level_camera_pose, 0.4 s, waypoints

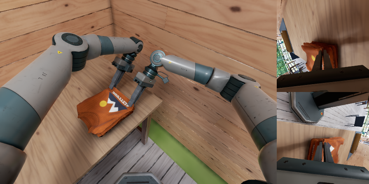R -37 551 366, -51 71 -49, -51 -70 -50, 7. L -148 551 480, -50 71 -49, 51 70 50, 7. Base. Camera 1439, 0 78 63, 100 0 0
R491638341449571451449430450007 L463638370450571451551570550007 B500500500

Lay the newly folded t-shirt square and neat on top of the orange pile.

R492640343450571451449430450005 L464640371450571451550570550004
